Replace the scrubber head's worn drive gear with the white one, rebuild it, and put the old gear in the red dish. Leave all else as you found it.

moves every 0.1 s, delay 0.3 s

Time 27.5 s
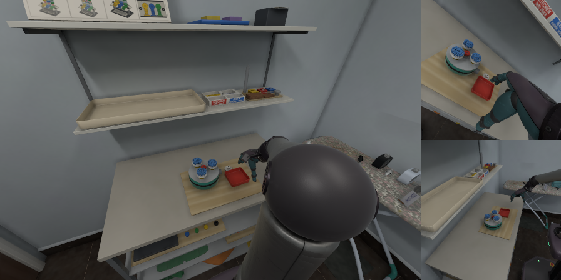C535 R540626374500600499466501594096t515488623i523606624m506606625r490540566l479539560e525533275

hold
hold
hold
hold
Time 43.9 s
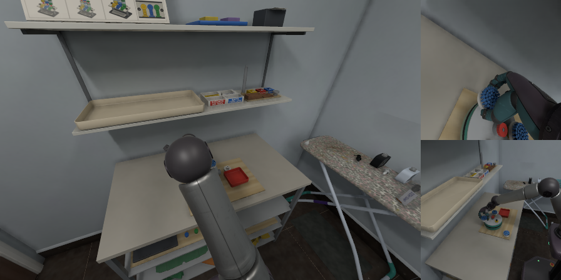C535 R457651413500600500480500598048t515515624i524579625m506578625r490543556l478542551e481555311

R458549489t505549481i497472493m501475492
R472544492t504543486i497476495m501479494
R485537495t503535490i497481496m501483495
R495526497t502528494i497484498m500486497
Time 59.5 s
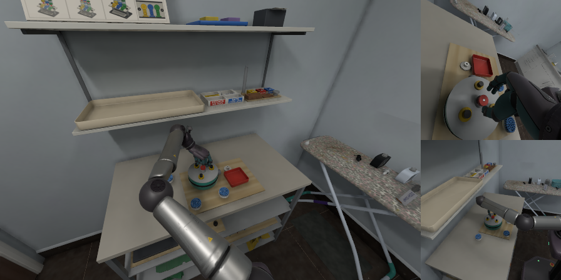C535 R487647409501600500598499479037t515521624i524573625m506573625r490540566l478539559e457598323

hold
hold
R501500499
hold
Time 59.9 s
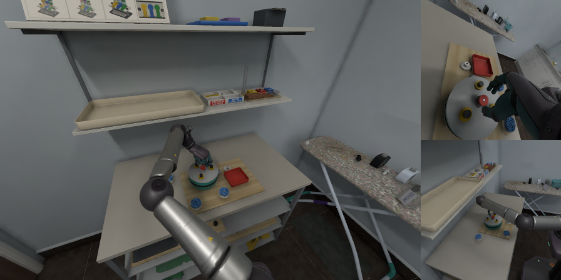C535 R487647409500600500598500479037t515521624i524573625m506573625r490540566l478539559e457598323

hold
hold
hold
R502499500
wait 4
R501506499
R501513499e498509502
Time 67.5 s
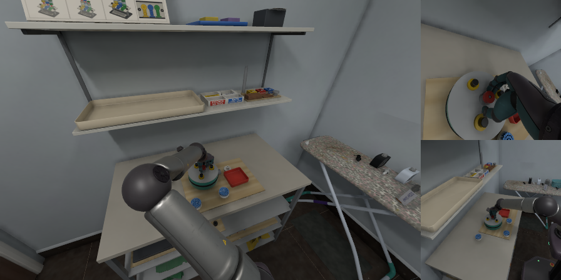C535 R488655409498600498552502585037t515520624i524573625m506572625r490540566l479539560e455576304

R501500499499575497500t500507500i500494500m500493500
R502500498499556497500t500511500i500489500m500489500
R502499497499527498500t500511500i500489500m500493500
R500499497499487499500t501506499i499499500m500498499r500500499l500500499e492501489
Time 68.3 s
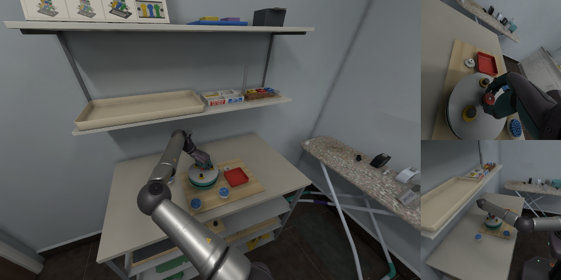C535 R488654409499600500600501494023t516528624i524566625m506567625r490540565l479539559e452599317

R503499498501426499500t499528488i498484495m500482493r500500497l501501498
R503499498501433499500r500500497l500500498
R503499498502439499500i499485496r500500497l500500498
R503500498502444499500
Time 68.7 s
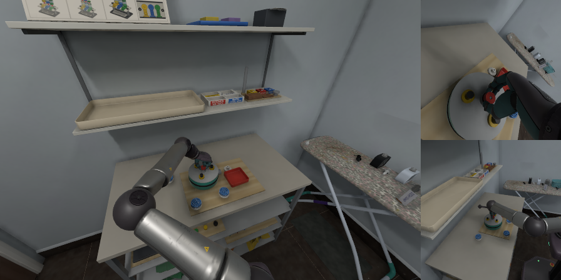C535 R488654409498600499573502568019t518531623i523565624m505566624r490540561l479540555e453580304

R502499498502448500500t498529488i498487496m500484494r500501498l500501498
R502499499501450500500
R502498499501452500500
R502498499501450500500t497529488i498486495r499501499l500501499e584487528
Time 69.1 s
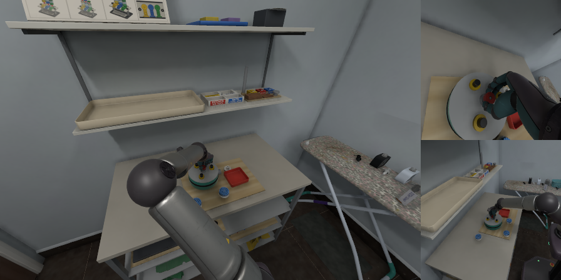C535 R488654409499600499514501599018t519531623i524564625m506565624r490540558l479540553e479555309

R502498500501444500500
R502498500501437501500
R502498501501429502500t498529488m499483493r500502499
R502498501501424502500
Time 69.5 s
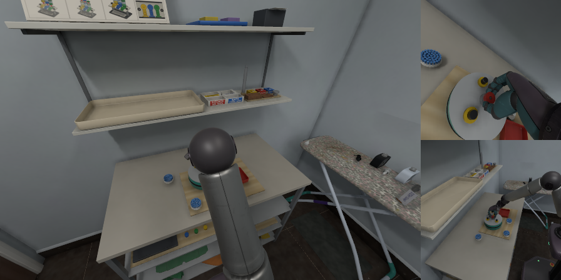C535 R487654409501600499454502589019t517531623i524564625m506566625r490541557l478541551e507548317

R502498501500421502500e525545549
R502498501500420502500
R501498501500419501500
R501498501500421501500t498525491i499491497m501487495
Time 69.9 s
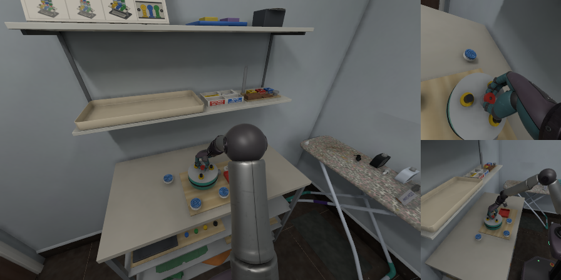C535 R487654409501600500408501539019t516530624i523563624m505565625r490543556l478542551e521556330

R501498501500440501500t499510497i499496499m500495498
Rt500499500i500501500m500501500
R500499500499505500500t499497500i500503500m499503500
R500499499499540500500t498495500i500504500m500505500e508468480
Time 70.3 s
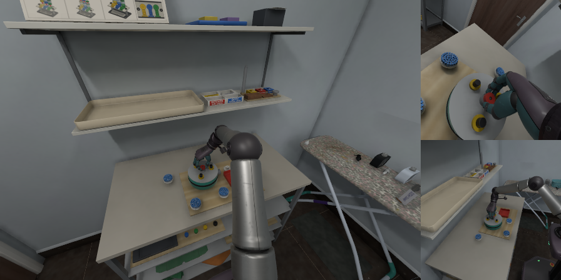C535 R487654409500600501411501454019t517530624i524563624m506565625r490543556l478542551e521574344

R501499499500565500500t498492500i500508500m500507500r500498503l500499503
R502499498500576500500t498493500i500507500m501505500r500498507
R502499498500579500500t498496500i500504500m501502500r500500505l501498506
R502499498500580500500t499499500r500500502
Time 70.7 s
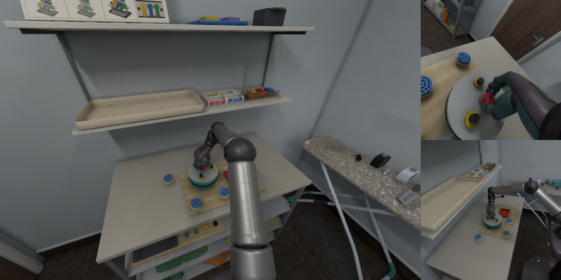C535 R487654409500600500409500459028t517525624i524567625m505569625r490543556l478542551e522569340

R502500498500580500500t500501500r500500502l500500503e471460452
R502500498501578500500i500500501l500500502
R502500498501570499500r500500502
R502499499501560499500r500500502
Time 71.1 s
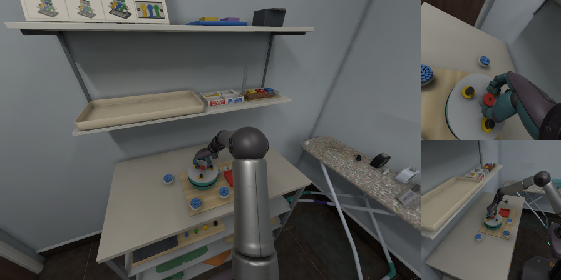C535 R487654409500600499415501553038t515520624i524573625m506573625r490541562l479539557e519553325

R501498500501552499500r500500502l501500501
R501498501501548500500
R500498500501548499500r500499501e399533469
R500497501502548499500
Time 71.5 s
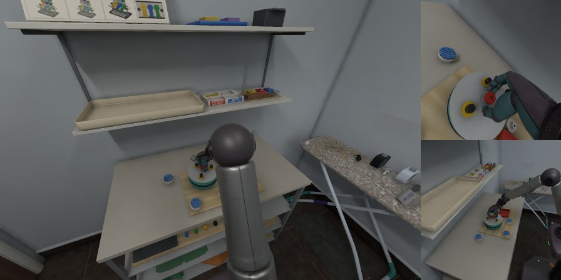C535 R488655409500600498465502594037t515521624i524573626m506573625r490541564l478539559e501548315

R498496501502549498500
R498494501502555498500
R498495501501561498500
R498496501501569498500
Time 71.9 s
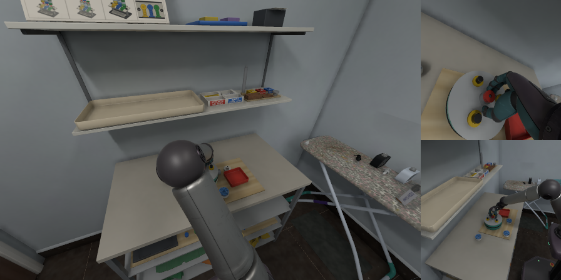C535 R488655409499600498518502598037t515521624i524573626m506573625r490540566l479539559e470560306

R498497500500575498500
R499499500500579498500e494572545
R501500499499580498500t500501501i500496500m500498500
R501500498499564498500t500511501i500488500m500489500
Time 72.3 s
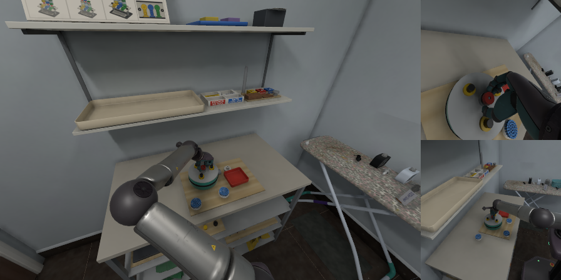C535 R488654409498600500576502565037t515521624i524573626m506573625r490540566l479539559e450587306

R502500497499541498500t500511500i500494500
R501499497499520499500t500506500i500493500m500495500
Rt500503499i499497499m500498499
Rt501517495i498490497m500492496r500500498l500500499
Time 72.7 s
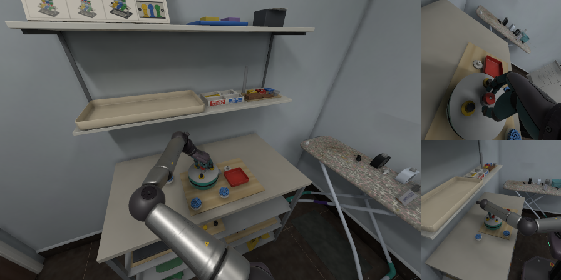C535 R488654409499600501600501490025t515526625i524566626m506567626r490540566l479539559e455600321

Rt502529488i497485494m499485493r500500497l500500497
R501499498499500500500t503534485i497482493m499482492r500500497
R501499498r500500497l501500497
Ri497482493m500482492r500500497
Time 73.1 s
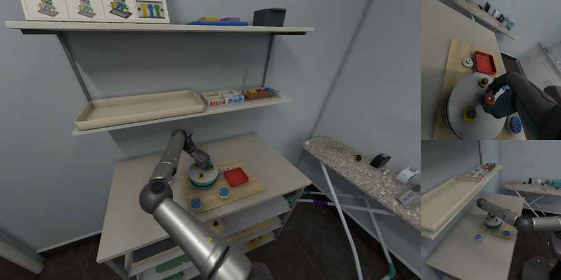C535 R488654409500600501598500479020t516529625i524564626m506566626r490540565l479539559e456601323

R501499498499493500500t502531487i498482494m500483493r500500497l501501498
R501499498500470500500t502530488i498483494m499484493r500500497l500500498e482494473
R501499498500446500500t501529488i498484494l500500498
R501499498500429500500t501527489i497486495m499485494r500501497l500500498
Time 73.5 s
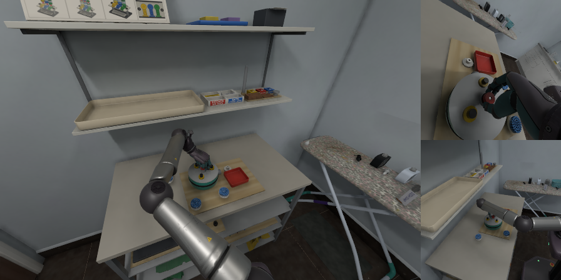C535 R488654409500600500598500479019t516530624i523563625m506565625r490540561l479540555e456601323

R501499498500423499500t501525490i497487495m500486494l500501498
R501499497501424499500i497487496e510433461
R502499497501426499500t500525491m500487495r499501499l500501499
R502500497501433499500t500526490
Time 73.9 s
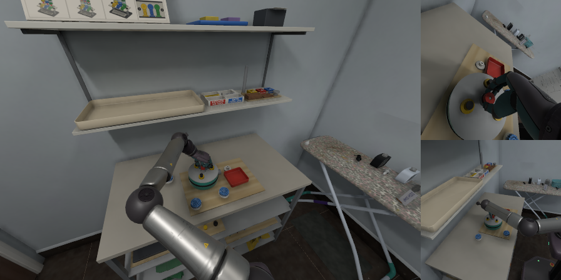C535 R488654409498600500594502534019t516530624i525562625m505565625r490540558l479540553e450591308

R502500497501439499500
R502500498501445499500r500502499l500501499
R502500498501448500500
R502499498501451500500t500527490i497485495m500486494
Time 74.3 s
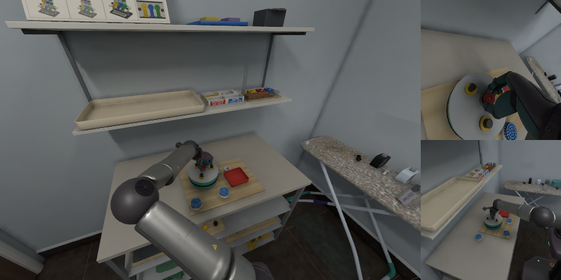C535 R488654409499600498542502591019t516530624i524563626m505565625r490541557l478541551e464565305

R502499498502452500500e594474528
R502499499501450500500
R502498499501443500500
R502498500501436501500
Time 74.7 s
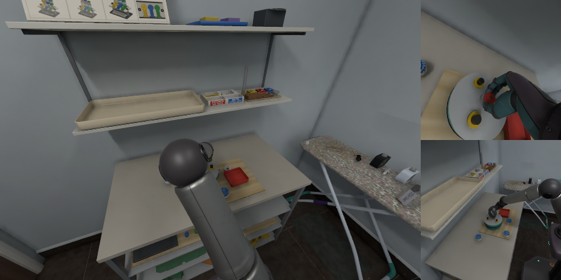C535 R487654409500600499480501598019t516530624i524563626m505565625r490543556l478542551e495549313

R502498500501428502500e551524541
R502498500501423502500
R502499501500420502500
R502499501500419501500
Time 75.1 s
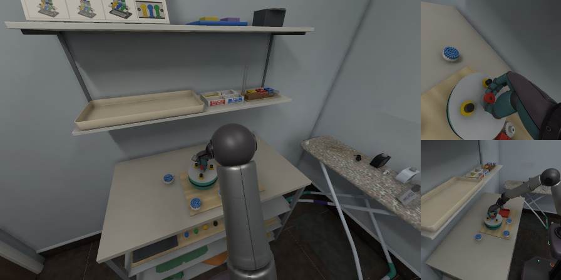C535 R487654409501600499431502572019t516530624i524562626m505565625r490543556l478542551e516551323

R502499501500419501500t499527490i498487496m501488495
R502499501500423501500t499521493i499491497m500491496
R502499501500442501500t499507498i499496499m500497499
R501499500499469501500t500499500i499501500m499501500
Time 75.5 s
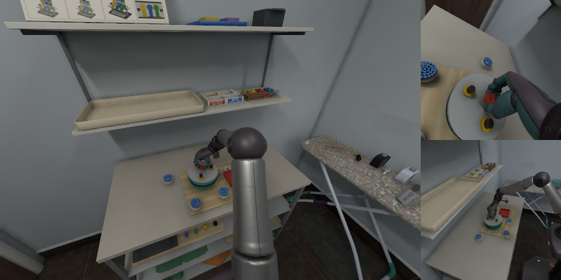C535 R487654409501600500402501482019t516529625i524562626m506564625r490543556l478542551e522566338

R501499500500509500500t499497500i499502500m499503500e500495497
R501499499500543500500t499495500i500504500m499505500
R501499499500566500500t498492500i500510499m500509500r500498504l500498504
R502499498500576500500i500510499m501505500r500499504l500499503
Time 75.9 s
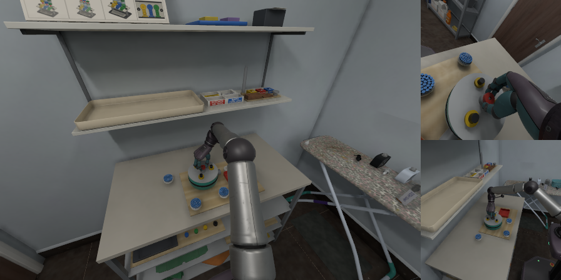C535 R488654409500600500421500439022t518527625i524564626m505565625r490543556l478542551e521577345

R502499498500580500500t499497500i500505500r500498507l501498506e493445451
R502499498500581500500m501500500l500500503
R502499498501580500500t499501500i500498500r500500504l500500503
R503500498501578499500r500500502l500500502
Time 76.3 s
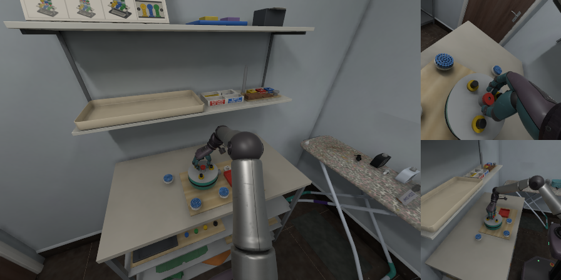C535 R487654409500600500400500502039t516520625i524574625m505573625r490542559l478541554e522559332

R502500498501569499500r500500502
R501499499501559500500
R500498500502551500500r500500501l501500501
R500498501501548500500e408519470
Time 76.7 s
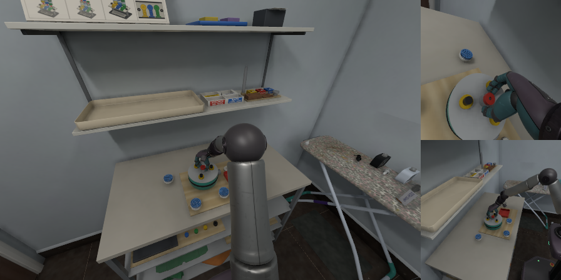C535 R487654409500600498438502579037t515520625i524573625m506573625r490541564l478540558e511548319

R500498500501548499500l500499501
R499497501501549499500l500499501
R498495501501551498500
R498494501501557498500
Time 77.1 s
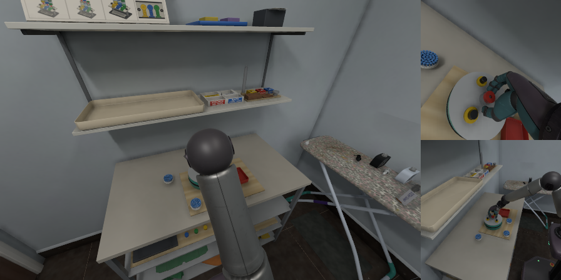C535 R488655409499600498493502600037t515520625i524573625m506573625r490541566l479540559e485552310

R498495501501563498500
R498496500501570498500
R498498500500575498500
R500499499500579498500e498569548
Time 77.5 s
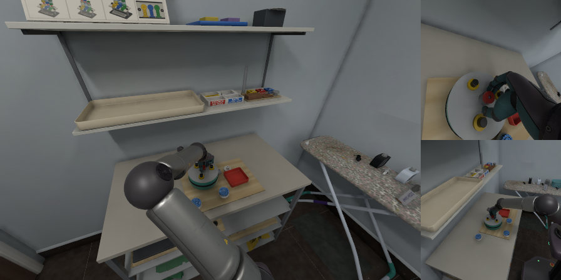C535 R488654409498600499549502587037t515520625i524573625m506573625r490541566l479539560e456575304

R501500499499578498500t500506500i500496500m500495500
R502500498499560497500t500505500m500496500
Rt501511497i500495499m500495498r500500499l500500499
R501500497499495499500t500505500i500495500m500495500r500500501l501500500
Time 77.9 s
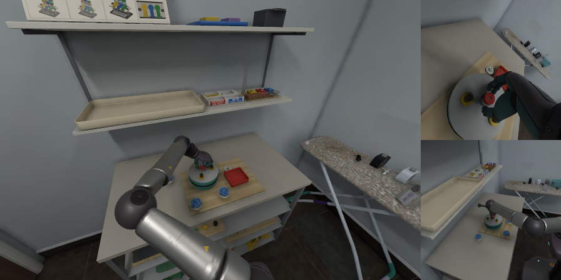C535 R488653410498600501597502523037t515521625i524573625m506573625r490541566l479539560e451597315

R500499498499460500500t500501500
R501499498499435500500t500497501i500497501m500500501e476471446
R501499497499424499500i500495500m500502500
R501500498500423499500t500511497i499495498m500495498r500500498l500500499
